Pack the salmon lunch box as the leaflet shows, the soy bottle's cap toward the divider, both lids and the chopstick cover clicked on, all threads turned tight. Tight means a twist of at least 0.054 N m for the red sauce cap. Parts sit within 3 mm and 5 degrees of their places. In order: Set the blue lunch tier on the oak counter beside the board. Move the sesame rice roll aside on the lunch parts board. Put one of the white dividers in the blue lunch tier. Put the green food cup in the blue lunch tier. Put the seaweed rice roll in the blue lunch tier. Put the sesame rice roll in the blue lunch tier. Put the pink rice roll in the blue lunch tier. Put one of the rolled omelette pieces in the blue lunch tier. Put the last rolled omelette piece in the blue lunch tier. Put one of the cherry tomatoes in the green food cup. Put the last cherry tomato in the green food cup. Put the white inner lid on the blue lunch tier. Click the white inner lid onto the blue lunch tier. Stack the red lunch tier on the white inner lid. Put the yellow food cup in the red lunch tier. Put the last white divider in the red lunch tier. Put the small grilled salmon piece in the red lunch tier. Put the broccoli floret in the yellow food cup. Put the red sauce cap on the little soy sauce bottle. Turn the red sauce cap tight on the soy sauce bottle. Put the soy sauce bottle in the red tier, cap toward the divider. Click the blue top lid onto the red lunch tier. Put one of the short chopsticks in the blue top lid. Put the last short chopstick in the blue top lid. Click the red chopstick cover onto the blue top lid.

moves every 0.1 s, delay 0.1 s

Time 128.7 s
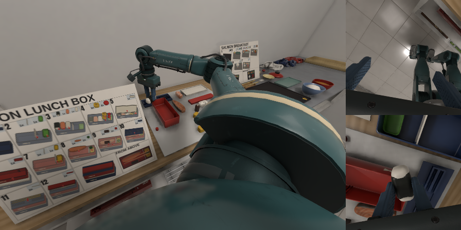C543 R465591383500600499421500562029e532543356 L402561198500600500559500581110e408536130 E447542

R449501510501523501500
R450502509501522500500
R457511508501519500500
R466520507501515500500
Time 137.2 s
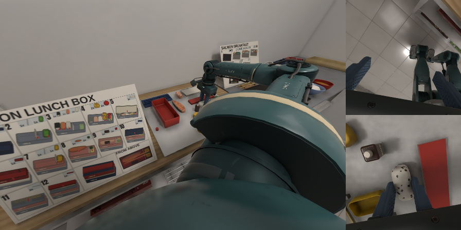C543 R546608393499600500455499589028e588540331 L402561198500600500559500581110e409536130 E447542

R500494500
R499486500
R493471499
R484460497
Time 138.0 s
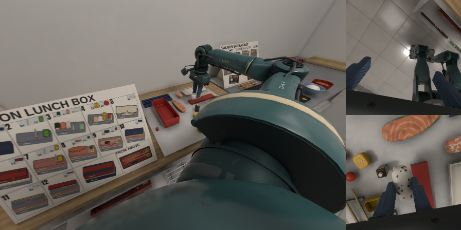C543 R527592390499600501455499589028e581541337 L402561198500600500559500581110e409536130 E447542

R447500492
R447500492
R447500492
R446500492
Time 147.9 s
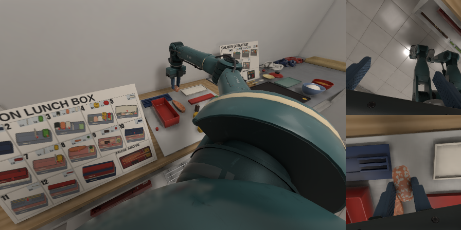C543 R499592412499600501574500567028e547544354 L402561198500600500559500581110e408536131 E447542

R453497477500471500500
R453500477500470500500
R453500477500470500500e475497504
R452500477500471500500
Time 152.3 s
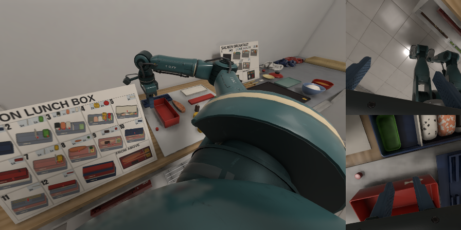C543 R474594368499600501455499589034e548545354 L402561198500600500559500581110e409536130 E447542

R548501479
R548501479
R549501479
R548500479
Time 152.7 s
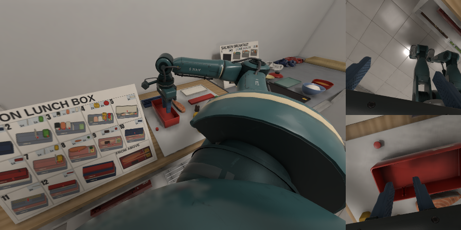C543 R498594358499600501455499589034e575542342 L402561198500600500559500581110e409536130 E447542

R548500479e545494464
R548500479500499500500e542496458
R548501480e539494453
R547503480e535493450
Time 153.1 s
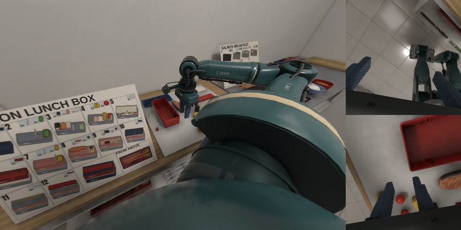C543 R518594349498600501454498589034e593539324 L402561198500600500559500581110e408536130 E447542

R539515483e525496457
R529526488
R516520494
hold
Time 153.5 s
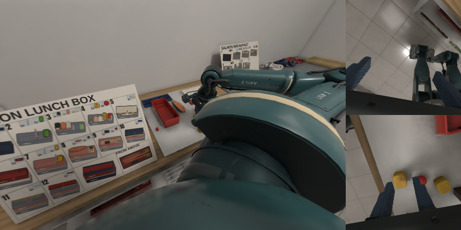C543 R534601343499600500454499589034e602537309 L402561198500600500559500581110e408536130 E447542

hold
hold
R500511500
R501521500
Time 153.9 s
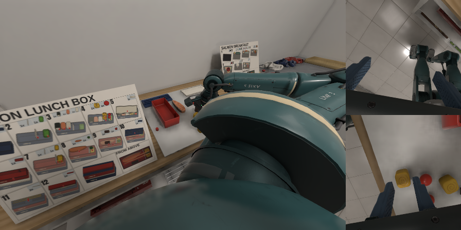C543 R534602343499600501454499589034e602537309 L402561198500600500559500581110e409536130 E447542

R501516500
hold
R500500500500499500500
R500500499500499500492
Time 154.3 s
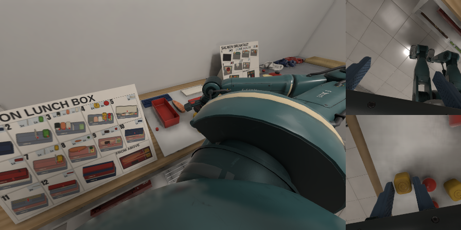C543 R534608343499600500454499589034e601536310 L402561198500600500559500581110e409536130 E447542

hold
R500500500
hold
hold
hold
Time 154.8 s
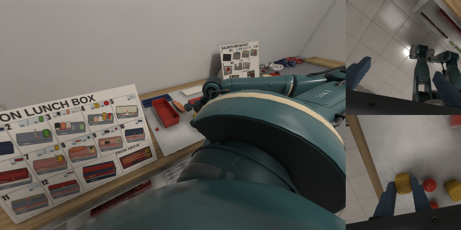C543 R534608343499600500453499588027e601536310 L402561198500600500559500581110e409536130 E447542

R500494500
R499486501500501500500
R494472504500504500500e499505503
R487461508501508500500e493506513
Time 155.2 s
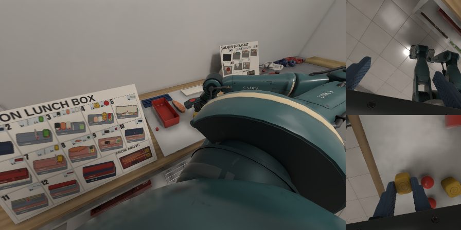C543 R533601343499600500456499590027e601537310 L402561198500600500559500581110e408536130 E447542

R474467516501515500500e483506532
R463481524501521500500
R457493528502525501500
R455498528503526501500
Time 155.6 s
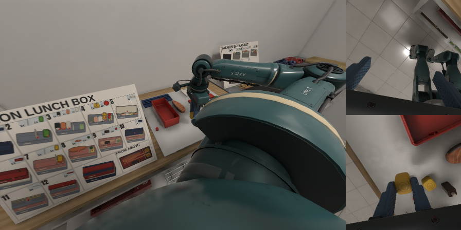C543 R519591352499600503483497598027e591539326 L402561198500600500559500581110e409536130 E447542

R454499527503527500500
R453500525502527500500
R452500521503527500500
R451500517503527500500
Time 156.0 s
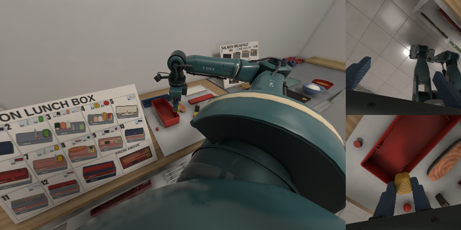C543 R501591362501600506518494598027e577541340 L402561198500600500559500581110e409536130 E447542

R450500514503527499500
R449500511503527499500e446505522
R449500507503527499500e445502517
R449499503502527499500
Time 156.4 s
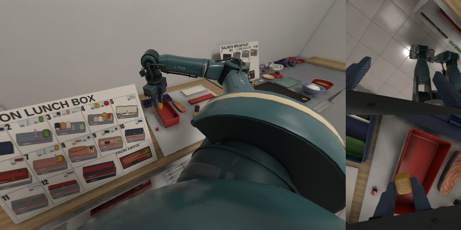C543 R477591368506599509559489580027e548545354 L402561198500600500559500581110e409536130 E447542

R449499501502526499500
R450501501502525499500
R457512500502522499500
R466520500501517499500
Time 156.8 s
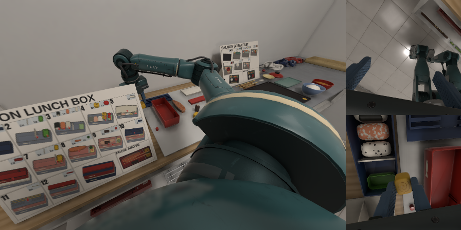C543 R456593368512599508584486553027e524546355 L402561198500600500559500581110e409536131 E447542

R481515501501510499500
R494506500
hold
hold
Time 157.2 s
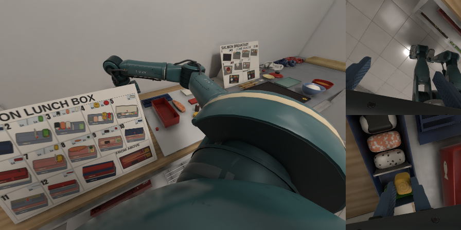C543 R451597368513599507588485545027e518548354 L402561198500600500559500581110e408536131 E447542

hold
hold
R500508500
R500516499
R500522499499500500500
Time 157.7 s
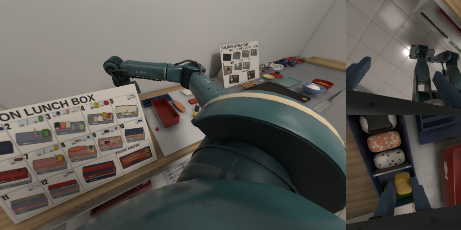C543 R451599368513599508588485545027e518549354 L402561198500600500559500581110e408536131 E447542

R500522500
R500516500
R500509500
R500504500
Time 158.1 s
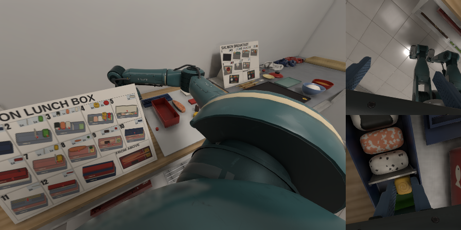C543 R451607367513599507588485545027e518552354 L402561198500600500559500581110e408536130 E447542

R500501500500500500503
hold
hold
hold
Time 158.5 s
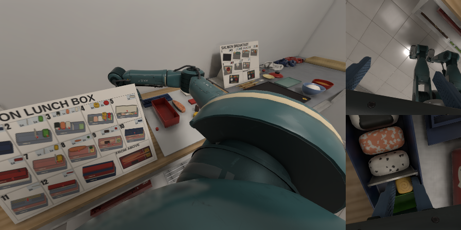C543 R451607367513599507588485545030e518552354 L402561198500600500559500581110e408536130 E447542

hold
hold
R499487499
R499473498500501500500
R507467498500505501500
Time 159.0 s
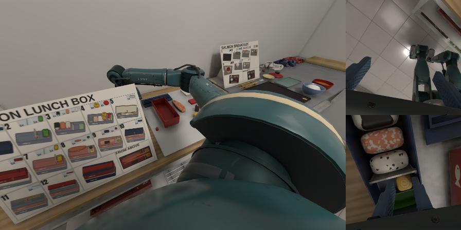C543 R451602367513599507588485545030e518550354 L402561198500600500559500581110e408536130 E447542

R520471498500510501500
R536483499499517502500
R548494499499522502509
R554500500499525502500
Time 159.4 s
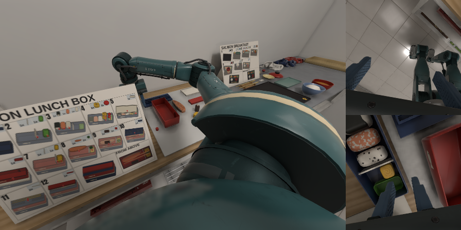C543 R465594367511599503597488523031e533547355 L402561198500600500559500581110e409536130 E447542

R554501500499525503500
R554501499499525503500
R554500499500525502500
R554500499500525502500
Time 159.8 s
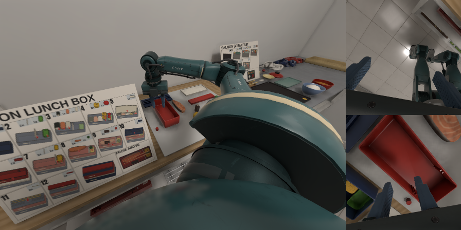C543 R488594367507600500599493485039e558546351 L402561198500600500559500581110e408536130 E447542

R553500500500525502500
R553500500500525502500
R553500500501524502500
R554500500501524502500
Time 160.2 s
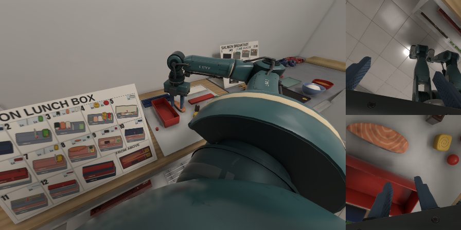C543 R508594367503600498589496454039e574542342 L402561198500600500559500581110e408536130 E447542

R552502500501524502500e538490463
R544515501501520502500e530494467
R533526501501515501500
R518519500501509500500
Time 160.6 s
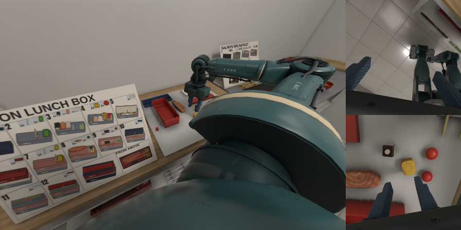C543 R530600367500600500568500426039e592537325 L402561198500600500559500581110e408536130 E447542

R506506500
hold
hold
R500512500500496500500
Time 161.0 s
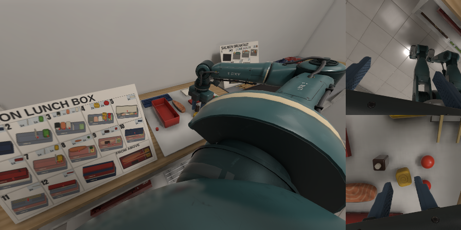C543 R532601367500600501566501424039e593536323 L402561198500600500559500581110e409536130 E447542

R501522500500494500500
R501516500500496500500
R501505500500498500500
R500500500
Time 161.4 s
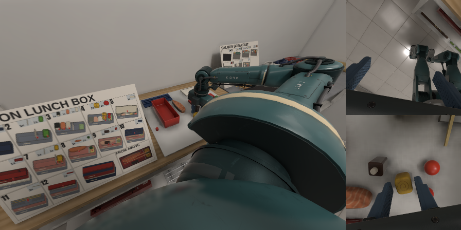C543 R532608367500600500570501429039e593536324 L402561198500600500559500581110e409536130 E447542

hold
R500500500500500500487
hold
hold
hold
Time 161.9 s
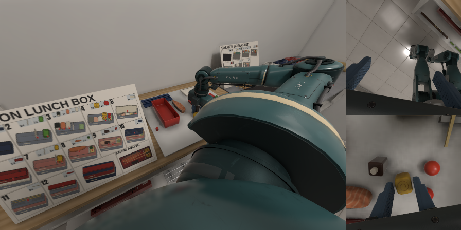C543 R532608367500600500570501429030e593536324 L402561198500600500559500581110e409536130 E447542

hold
hold
R500494500
R499486500
R493472500500498500500
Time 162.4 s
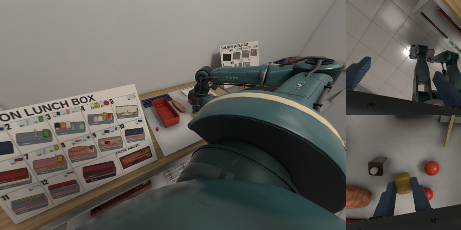C543 R532606367500600500570500429027e593536324 L402561198500600500559500581110e409536130 E447542

R485462500500494500500
R471468500501488501500
R458481500501482502500
R451492499501479502500
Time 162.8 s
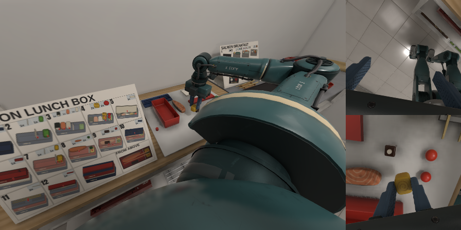C543 R523593367498600501579502438027e588538330 L402561198500600500559500581110e408536131 E447542

R448498499501479502500
R448500499501479502500
R449500500501479503500
R449500500501479503500
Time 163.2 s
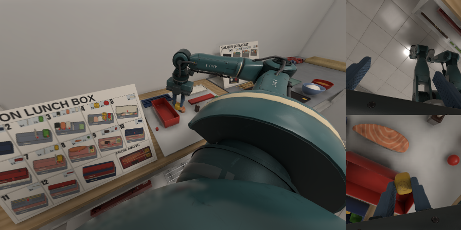C543 R501591366495600501594505467027e573542343 L402561198500600500559500581110e409536130 E447542

R449500499501479503500
R448500498501479503500e459506520
R449500499500479503500e457503517
R449499499500479503500
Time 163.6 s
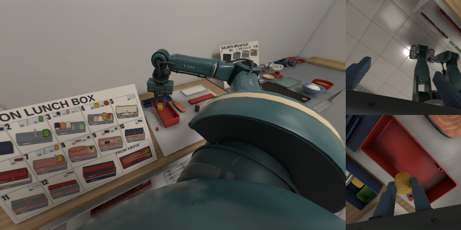C543 R478591366491600500600509498027e555545352 L402561198500600500559500581110e409536130 E447542

R449500498500479503500
R449499498500479504500
R450501498500479504500
R457511499500482503500
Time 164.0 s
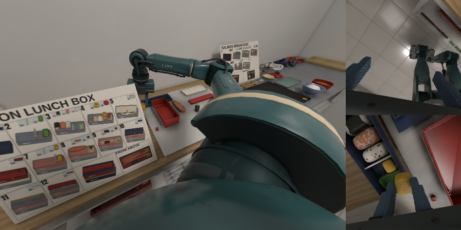C543 R456591365487599496595514529027e535547355 L402561198500600500559500581110e408536131 E447542

R467519499500487502500
R482515500500493501500
R495506500
hold
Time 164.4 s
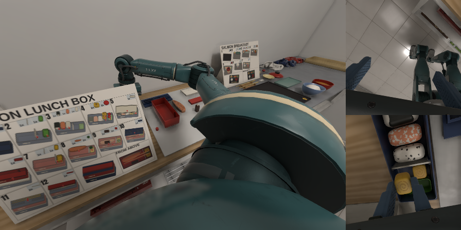C543 R444597364486599493588515545027e526549355 L402561198500600500559500581110e409536130 E447542

hold
hold
hold
R500509500
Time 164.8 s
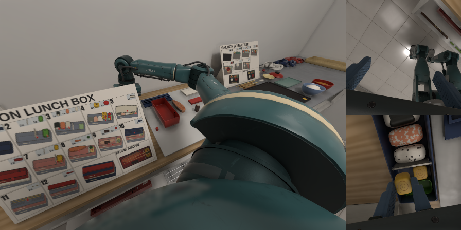C543 R445597364486599493588515545027e526549355 L402561198500600500559500581110e408536130 E447542

R500517500
R501519500
R501516500
R500511500
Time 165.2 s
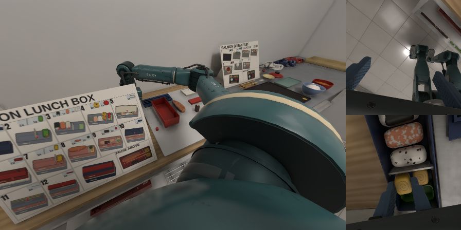C543 R445603364486599493588515544027e527551355 L402561198500600500559500581110e408536130 E447542

R500507500
R500503500
R500501500500500500503
hold
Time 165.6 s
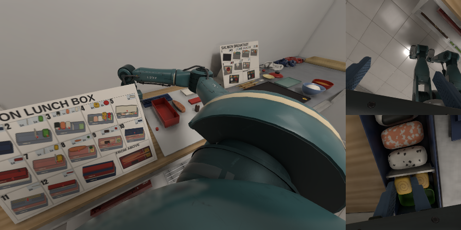C543 R445606364486599493588516544028e527553355 L402561198500600500559500581110e408536131 E447542

hold
hold
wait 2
R502491501
R505480502
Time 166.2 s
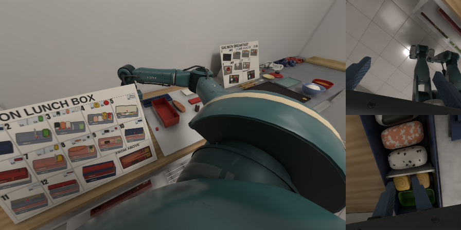C543 R445605364486599493588515544030e527552355 L402561198500600500559500581110e409536130 E447542

R514471500
R526472497500501499500
R540482496501502498500
R551494494501501497505
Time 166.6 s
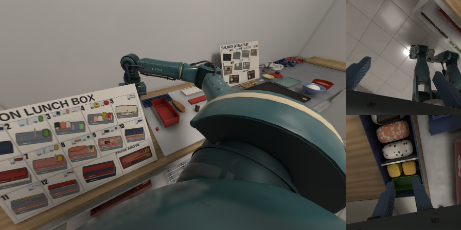C543 R456594364487599494589514543030e537548355 L402561198500600500559500581110e409536131 E447542

R556500493501502497500
R557501493501502497500
R557501493501502497500
R557500493501502497500
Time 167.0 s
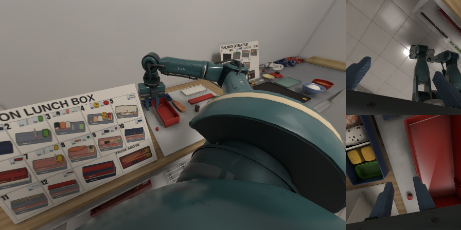C543 R480594361491600497591510541035e559545350 L402561198500600500559500581110e408536130 E447542

R557501493501502497500
R557501493501502497500
R557501493500502496500
R556500492500502496500
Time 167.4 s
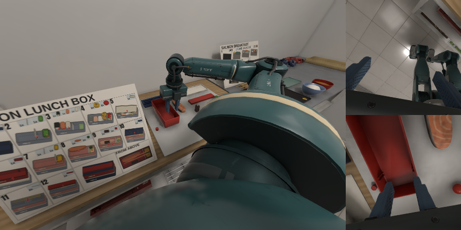C543 R505594358495600499592505538035e580540338 L402561198500600500559500581110e408536131 E447542

R556500492501502497500e539488460
R555503493501502497500e537491457
R546515495
R535526496500501498500
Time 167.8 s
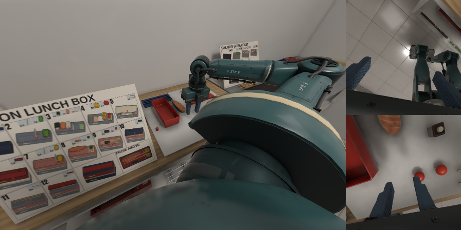C543 R528597355498600500593501536035e595535321 L402561198500600500559500581110e408536131 E447542

R519520498
R506507499
hold
hold
R500508500
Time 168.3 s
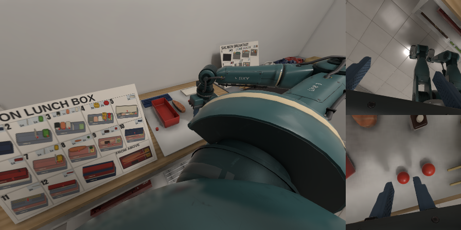C543 R533602355500600500594500535035e597534317 L402561198500600500559500581110e409536130 E447542

R500516500
R500517500
R500514499
R500508500
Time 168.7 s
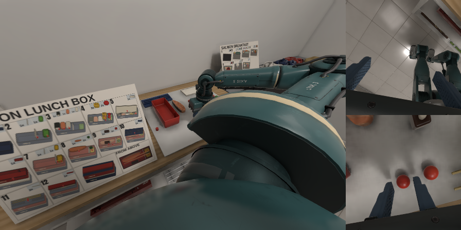C543 R533608354500600500594500535035e596533319 L402561198500600500559500581110e409536130 E447542

hold
hold
R500500499500500500487
hold
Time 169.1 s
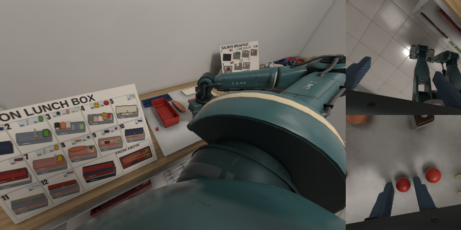C543 R533609354500600500594500535034e596533319 L402561198500600500559500581110e408536130 E447542

R500500500
hold
hold
hold
R500494500
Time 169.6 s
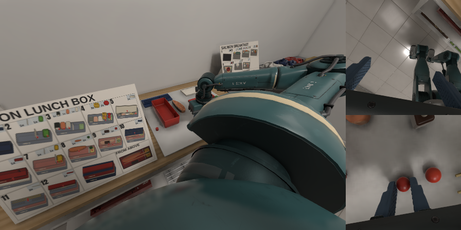C543 R533609354500600500594500535024e596533319 L402561198500600500559500581110e408536130 E447542

R499486500
R493471503e500504501
R485461506e494507510
R471468512500499500500e483508526
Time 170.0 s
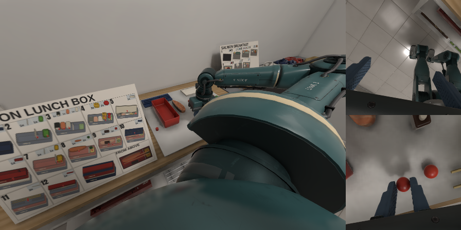C543 R531600355500600500594500535024e596535320 L402561198500600500559500581110e408536130 E447542

R459482517500498500500e470511540
R451493519500498500500
R449498518500498500500
R449500514500498500500
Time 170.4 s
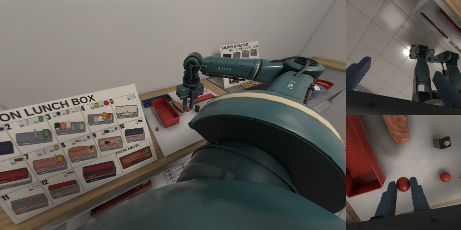C543 R515593361500600500593500537024e586538333 L402561198500600500559500581110e409536130 E447542

R448500511500498500500
R447500507500498500500
R447500502500498500500
R447500496500498500500
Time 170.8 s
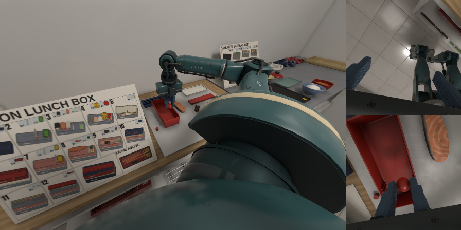C543 R490593366500600500592500540024e560545350 L402561198500600500559500581110e409536130 E447542

R448500492500498501500e453506515
R448500490501498501500e454504511
R449502489501498500500e452504508
R456512489500498500500
